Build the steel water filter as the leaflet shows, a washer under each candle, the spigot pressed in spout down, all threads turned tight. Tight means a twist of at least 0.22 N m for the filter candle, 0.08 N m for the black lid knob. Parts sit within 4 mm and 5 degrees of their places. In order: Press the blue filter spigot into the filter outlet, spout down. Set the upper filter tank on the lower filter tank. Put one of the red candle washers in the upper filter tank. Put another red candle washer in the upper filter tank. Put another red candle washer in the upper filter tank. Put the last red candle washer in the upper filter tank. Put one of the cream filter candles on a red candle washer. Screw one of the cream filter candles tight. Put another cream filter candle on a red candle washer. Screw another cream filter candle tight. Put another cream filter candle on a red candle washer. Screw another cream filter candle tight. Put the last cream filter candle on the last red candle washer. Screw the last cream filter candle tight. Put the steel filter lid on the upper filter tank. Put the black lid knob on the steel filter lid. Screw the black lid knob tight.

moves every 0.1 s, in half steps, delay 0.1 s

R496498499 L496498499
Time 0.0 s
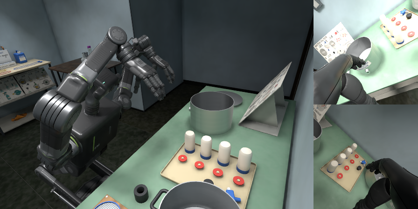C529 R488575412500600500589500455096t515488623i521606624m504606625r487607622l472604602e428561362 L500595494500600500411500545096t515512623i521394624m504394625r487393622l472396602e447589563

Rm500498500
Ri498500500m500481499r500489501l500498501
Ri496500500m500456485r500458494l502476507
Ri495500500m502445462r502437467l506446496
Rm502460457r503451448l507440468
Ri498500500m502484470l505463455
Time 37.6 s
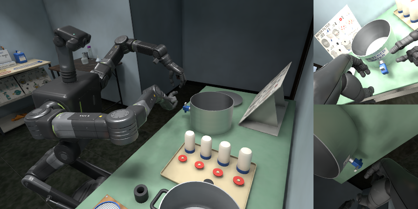C529 R518617486556501583499600499026t515518624i515575625m506543574r490540566l479539559e466584375 L519612517501600500407501537030t515476625i523431626m507430625r490460566l479460559e432565578

R500474498 L427500564502482502500
L437500553502486502500e489700521
L442500548502486502500e505686495
R498498498 L441500554502484502500
L443500552502486502500
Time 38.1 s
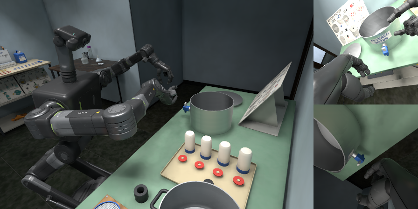C529 R519612486556501583499600499026t515518624i515575625m506543574r490540566l479539559e466582375 L502613532501600499403502523030t515476625i523431626m507430625r490460566l479460559e428608582

L462498535504492503500
L481498515
hold
hold
hold
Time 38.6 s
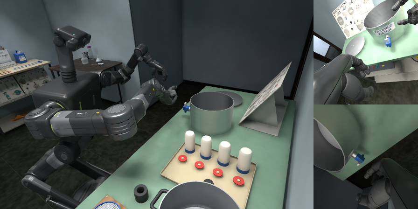C529 R519612486556501583499600499026t515518624i515575625m506543574r490540566l479539559e466582375 L496613538500600500402500518030t515476625i523431626m507430625r490460566l479460559e427615580

B500500497
B500502488
B500504475
B501505461
B501506450
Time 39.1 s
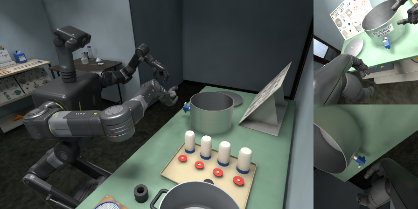C529 R520612480560501580499600499026t515518624i515575625m506543574r490540566l479539559e461582371 L501613533500600500403500524030t515476625i523431626m507430625r490460566l479460559e436615578

B502508441
B502509434
B502510428
B501510425
B502510426
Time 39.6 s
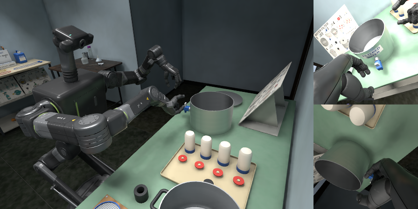C529 R525612451578501563499600500026t515518624i515575625m506543574r490540566l479539559e440582359 L519613507500600500411500546030t515476625i523431626m507430625r490460566l479460559e468615566

B502510428
B502509434
B501508440
B501507451
B501505461
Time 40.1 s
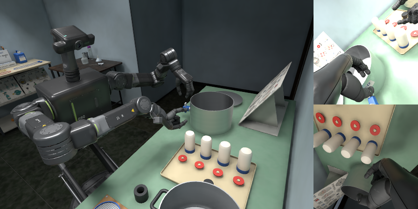C529 R523612420591501542499600500026t515518624i515575625m506543574r490540566l479539559e418582352 L531613476500600500426500567030t515476625i523431626m507430625r490460566l479460559e495615547

B501503474
B500502487
hold
hold
hold
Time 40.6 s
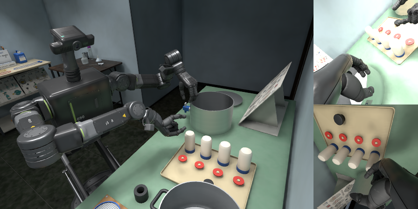C529 R520612412594501535499600500026t515518624i515575625m506543574r490540566l479539559e413582352 L532613467500600500430500572030t515476625i523431626m507430625r490460566l479460559e500615542

hold
hold
Rt500499501i500503501m500500502
Rt500491502i502511502m499502516
Rt500480501i504518501m498518538
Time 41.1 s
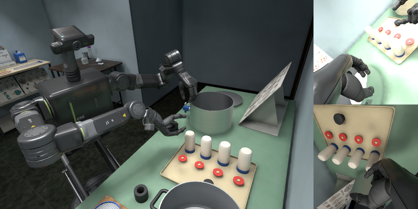C529 R521612412594501535499600500028t515517625i515577626m506543576r490540566l479539559e413582352 L532613467500600500430500572030t515476625i523431626m507430625r490460566l479460559e500615542

Rt500475498i505524498m499549546
Rt500479497i506516499m501557532
Ri505510499m502539511
Ri503505499m501520500
hold
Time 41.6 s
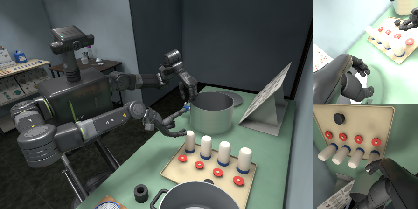C529 R521612412594501535499600500096t515488623i523604625m506600626r490540566l479539559e413582352 L532613467500600500430500572030t515476625i523431626m507430625r490460566l479460559e500615542

hold
Le503512490
Le508528477
Le511538465
Le513542457
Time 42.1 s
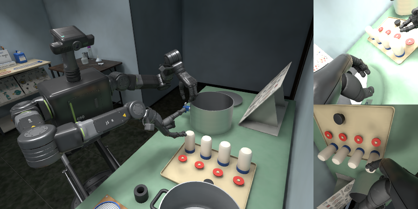C529 R520612412594501535499600500096t515488623i524606624m506606625r490540566l479539559e413582352 L532613467500600500430500572030t515476625i523431626m507430625r490460566l479460559e501619538

Le511542453
Le511538453
hold
hold
hold
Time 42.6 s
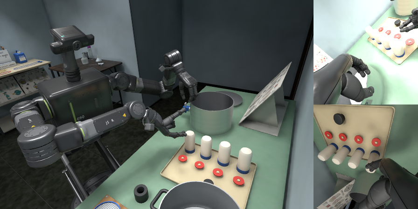C529 R521612412594501535499600500096t515488623i524606624m506606625r490540566l479539559e413582352 L532613467500600500430500572030t515476625i523431626m507430625r490460566l479460559e503626530

R490496470514506516500t500507501i500497501m500496500 L488498474497512495500t500498500i500502500m500502500e498490510
R485496439529512533500t500513501i500492501m500491500 L481500442493528491500e498476524
R481494414540518543500t500515501i500489501m500487500 L473502411490542484500e503468521
R479496414542520545500t500513500i500488500m500487500 L470502392487550482500
R483496427537518538500t500513500i500489500m500487500 L472504382485554479500
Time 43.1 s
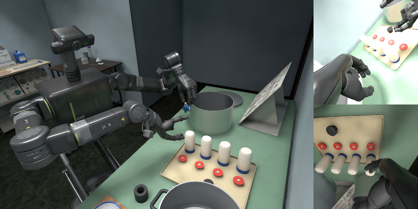C529 R518612399595515528478595521078t515502624i524595626m506595625r490540566l479539559e409582348 L529613455507600495447508584027t515474625i523433626m507432625r490460566l479460559e504620532

R485496439532516531500t500514500i500489500m500488500 L475504383487554480500e527510445
R485496437532522529500t500515500i500489500m500488500 L484502396489546482500
R483496429534526531500t500512500i500489500m501488500 L488500409490538484500
R484498433530526529500t500509500i500488500m501488500 L492500420492532485500
R487496441527524524500t500501500i500488500m500490500 L496500420492530485500
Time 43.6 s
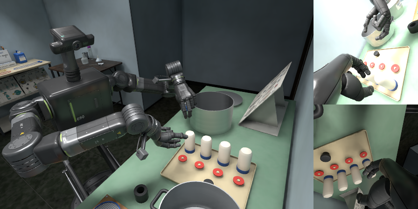C529 R514613382592536518460575553039t515522624i524577626m506575625r490540566l479539559e406585346 L525615429517597482485520597027t515474625i523433626m507432625r490460566l479460559e511623518

R487496439529530525500t500502500i500494500m500496500 L500502409493534481500
R484496431530534527500t500499500i500499500m499500500e496494497 L503504391493540477500
R484498431529534525500t500508498i500497499m500497499r500500499l500500499e494492497 L509504378496544475500
R487496439523532520500t500501500i500498500m500498500r499500500l500500501 L513502375496542473500
R485498439525536520500t500504500i500497500r499500500l501500500 L517502377496540473500
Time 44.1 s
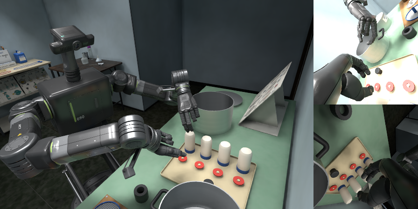C529 R511613365585552506464550579026t515527624i524568625m506568625r490540566l479539559e405584345 L527616402526592471521524595027t515474625i523433626m507432625r490460566l479460559e514626494

R484496431527540520500t501510498i499494499m500496499r500500498l500501498 L519504377496540473500
R484498433524540516500t500499500i501500500m500500501r501500500l501500500 L523502378498538473500
R487498441520536513500i500502501m500501501l500500501 L527502379500536472500
R487498439520540513500i500503501 L531502379500534472500
R486498431522546514500i500501500m500501500e487494494 L533502380500532472500
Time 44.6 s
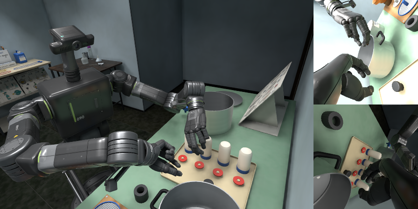C529 R508614349576564492487528595024t515528624i524567626m506567626r491540566l479539560e402585344 L534617371535585460556515582027t515474625i523433626m507432625r490460566l479460559e513619467

R486498435519544509500e487492490 L532502385500530474500
R484496443515540506500 L531504393500528474500
R485498439515544506500 L525508415499522478500
R486498433515550506500 L517512442498514486500
R488498435514548504500 L508508473499508492500
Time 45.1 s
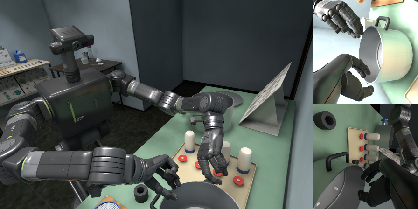C529 R504614331564573475523513596026t515526624i524567625m506567625r491540566l479539560e397583341 L542619345541578452575501566027t515474625i523433626m507432625r490460566l479460559e506604444

R488496444510542502500
R487498439510546500500e477492492
R486500433509550497500
R488502435507548495500
R490506448505540495500
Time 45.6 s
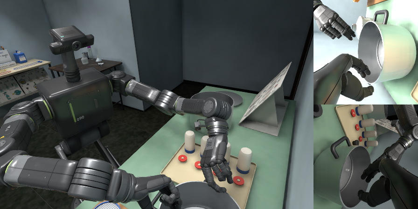C529 R501615314549577459560504580026t515526624i524567625m506567625r491540566l479539560e392582338 L543620342542577451576500564027t515474625i523433626m507432625r490460566l479460559e505603442

R492518460505532497500
R492528472502524498500
R496524487500514498500
hold
hold
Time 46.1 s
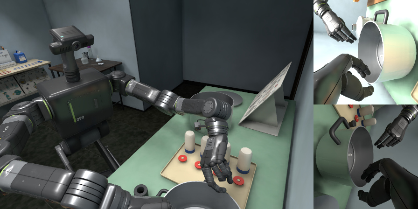C529 R499620306542577451576500565026t515526624i524567625m506567625r491540566l479539560e389583337 L543620342542577451576500565027t515474625i523433626m507432625r490460566l479460559e505603443

R498498502
R498498502
hold
hold
R499498504
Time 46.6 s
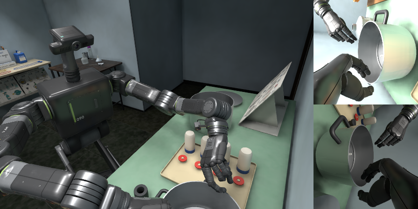C529 R499620305542577451576500565026t515526624i524567625m506567625r491540566l479539560e389583337 L543620342542577451576500565027t515474625i523433626m507432625r490460566l479460559e505603443

hold
hold
R497514506 L497516504
R499532506 L497534504498498500500
R499542504e504516501 L499542504
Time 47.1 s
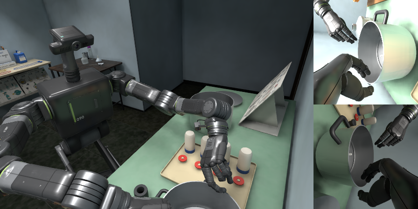C529 R499622306542577451576500565026t515526624i524567625m506567625r491540566l479539560e389585337 L542622342542577451576500565027t515474625i523433626m507432625r490460566l479460559e505605443

R500534502t500502500i500497500m500497500e506514501 L500534502t500496500i500504500m500503500
R497528504500500500500t500504500i500495500m500495500 L499530504500500500500t500494500i500506500m500505500
R497526504i500495500m500495500 L497526504t500494500i500506500m500505500
R497516504t500504501i500494500m500495500 L497518504t500494500i500506500m500505500
R500504502i500494500m500495500 Lt500494500i500506500m500505500
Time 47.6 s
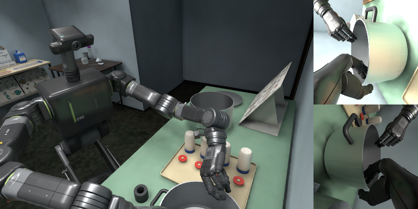C529 R499631306542577451576500565018t515530624i524562626m506562625r491540566l479539560e389588337 L543631343542577451576500565015t515468625i524439626m507437625r490460566l479460559e505610444

Rt500504500i500494500m500495500 Lt500494499i500506499m500505500
R498498502t500506500i500494500m500494500 Lt500494499i500506499m500505500
Rt500506500i500494500m500494500 Lt500495500i500506500m500505500
Rt500506500i500495500m500494500 Lt500496500m500505500
Rt500506499i500498499m500499499 Lt500501500i500499500m500505500
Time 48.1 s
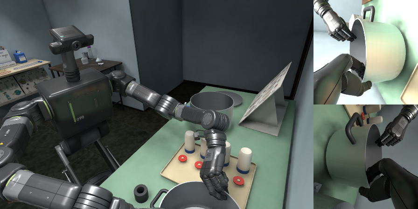C529 R499631306542577451576500565002t515537625i524554626m506554626r491540566l479539560e389588337 L543631343542576451576500565001t515461625i524446626m507445626r490460566l479460559e505610444

Rt500504499i499497499m500498499 Lt502486494i498508496m499506496r500500499l500500499
Rt501515494i497491496m499492495r499500499l500500499 Lt504472487i496515493m498512493r500500497l500500497
Rt503527487i495483493m498485492r500500497l500500497 Lt505463480i495519491m498516490
R498498502t505535481i494479490m498481489r500500497l501500497 Lr500500497l501500497
Rr500500497 Lr500500497
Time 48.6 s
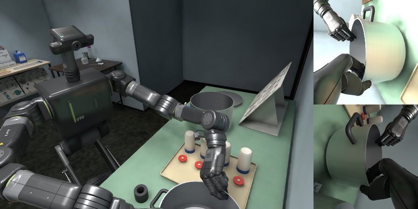C529 R499631306542577451576500565000t514540624i521552626m506553625r490540564l479539558e389588337 L543631342542577451576500565000t515459624i524448625m506447625r490460563l479460557e505610444

Rr500500497l501501498 Li495519491l501499498
Rt505534481r500500497l501500498 Lr500500497l500500498
Ri494481491r500500497l500500498
Rr500500497l500500498 L497496504r500499497l500500498
hold
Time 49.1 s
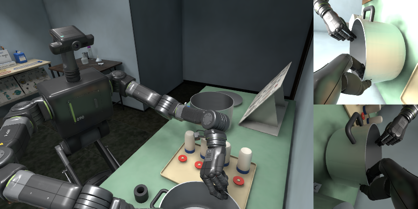C529 R500631306542577451576500565000t515540624i524551626m507552625r490540560l479539554e389588337 L543631342542577451576500565000t515459624i524448626m507447625r491460559l479460554e505610444

Rr500501498l500501498
Lr499499499l500499499
hold
Ri494481490r499501499l500501499
R498486502 L497484504r500499499l500499499
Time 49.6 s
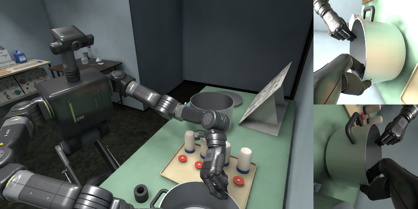C529 R500631306542577451576500565000t515540624i524551626m507552625r491541557l479541552e389588337 L543631343542577451576500565000t515459624i524448626m507447625r490459557l479459552e505610444

R498466502 L497464504
R498448502r500502499l500501499 L497448504
R495442503 L495444505
R491438505500498500500 L489440506500498500500
R488428502e501468504 L485428508
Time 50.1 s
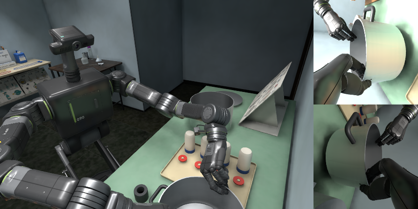C529 R499623306542577451576500565000t516540624i525551626m507552625r490543556l478542551e389584337 L542623343542577451576500565000t515459624i524448626m507447625r490458556l478458551e506606444

R484412500500496500500e497460506 L479412507500496500500
R480404501500496500500e499456506 L474402508500494498500
R478398501500494500500 L472398510500494498500
R478398501 L470398510500494500500
R478416501500494502500 L470416510500494500500
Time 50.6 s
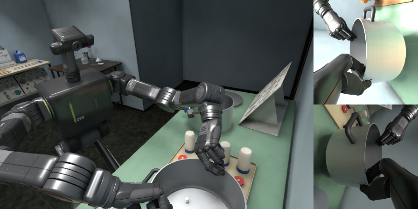C529 R496601305544577453573499568000t516541624i525551626m507552625r490543556l478542551e387573338 L537601344544577453573500568000t515459624i524448626m507447625r490458556l478458551e507596443

R478440501500494502500 L471440508500494500500
R468462497498492500500 L456464509500492500500
R450478494500486500500 L431478516500486500500
R430484493500480500500e458502485 L402486519500480500500
R418486493500478500500 L383486523500476500500
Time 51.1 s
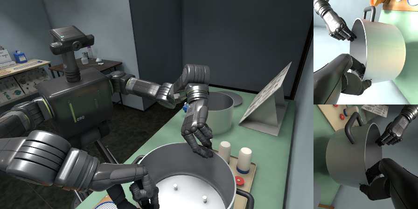C529 R488591304547577457567500574000t516540624i525551626m507552625r490543556l478542551e381571337 L525591346548577457567500574000t515459624i524448626m507447625r490458556l478458551e508597444

R412486493500476500500 L373488523500476500500
R412488495500474500500 L371488523500474500500
R414492495500474500500 L373490521500474500500
R416492495500474502500 L374490519500474500500e475484466
R418490495500474502500 L374488519500476500500e477460466
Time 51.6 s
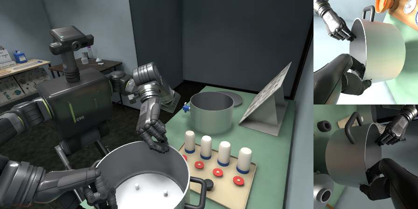C529 R467589302556576468550500587000t516540624i525551626m507552625r490543556l478542551e367574333 L495589351556576468549500587000t515459624i524448626m507447625r490458556l478458551e504599440

R417488497500474500500 L372488519500476500500e477432468
R417490499500474500500 L372488519500474502500e472406469
R419490502500474502500 L372488517500474502500e458386467
R419490502500474502500 L372490517500474502500e442376467
R419488502500474500500 L370490516502474500500e422368468
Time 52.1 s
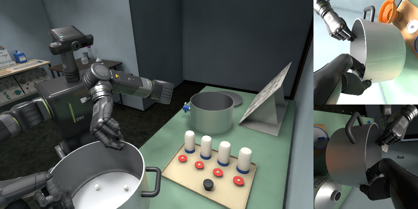C529 R446587301561577481530500596000t516540624i525551626m507552625r490543556l478542551e358575333 L463587355562576481529500596000t515459624i524448626m507447625r490458556l478458551e495575432

R423490502500476500500 L377490513502474500500
R431490504500478502500 L389490513500476500500e396392476
R449492504500482502500 L418492510500484502500e416408493
L462490508
R495494505 L491494507500498502500
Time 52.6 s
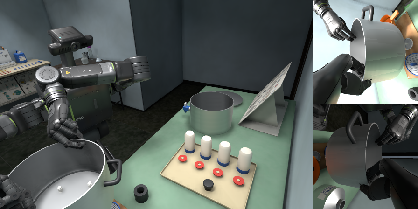C529 R430586301564576492512500599000t516540624i525551626m507552625r490543556l478542551e354576333 L437586357565576492511500599000t515459624i524448626m507447625r490458556l478458551e475552428

hold
hold
B500501501
B499508510
Lt505466481i494520490r500499500 B498520526
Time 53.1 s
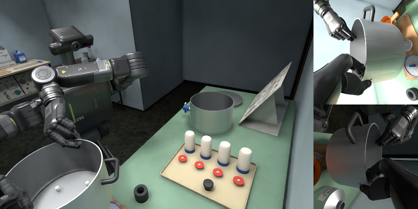C529 R431586302564577493511500599000t516540624i525551626m507552625r490543556l478542551e356576334 L437586358564576493511500599000t515459624i524448626m507447625r490458556l478458551e477552429

B497532543
Rt503534481m498483490 B496541555
B495546561
B495544558
B495536549
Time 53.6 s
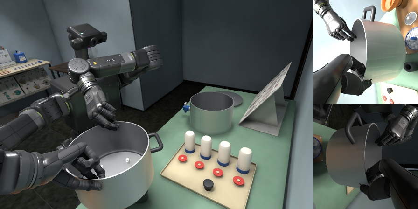C529 R473586329564577505492500600000t516540624i525551626m506552625r490543556l478542551e395576346 L469586385564577505492501600000t515459624i525448626m507447625r490457556l478458551e495552465

B497525534
B499512517
B501508512
B503515522
B505528540
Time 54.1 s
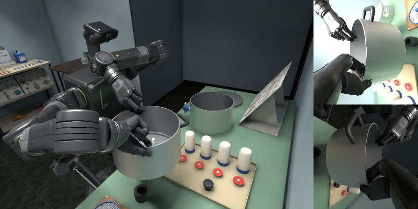C529 R491586344564576512482500598000t515540624i525551626m506552625r490543556l478542551e413576354 L481586400564576511482500598000t515459624i525448626m507447625r490457556l478458551e500553481

B506539554
B507545561
R500492512 B507545560
B506539553
B504529540
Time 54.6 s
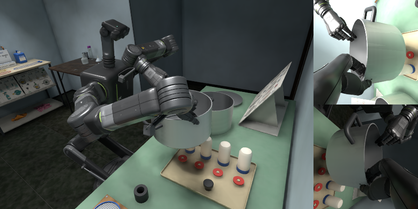C529 R534586385559577524462500593000t515540624i525551626m506552625r490543556l478542551e454576377 L513586438559577524462501593000t515459624i525448626m507447625r490457556l478458551e513552520

B502515521
B502507511
B506511518
B512522535
B516533550
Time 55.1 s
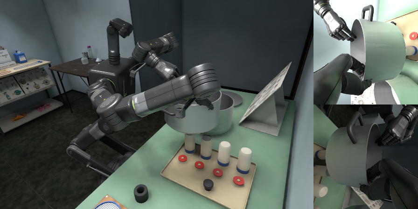C529 R546586400558576530454499589000t516540624i525551626m506552625r490543556l478542551e471576388 L520586450558576530454500589000t516459624i525448626m507447625r490457556l478458551e516553535

B519540559
B519542562
B517537555
B514529543
B508516525
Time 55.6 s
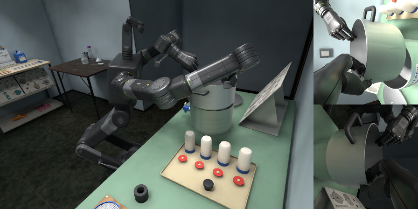C529 R583586451549577541436500577000t515540624i525551626m506552625r490543556l478542551e508576418 L547586495549577541436501577000t516459624i525448626m507447625r490457556l478458551e522552572

hold
hold
hold
hold
hold
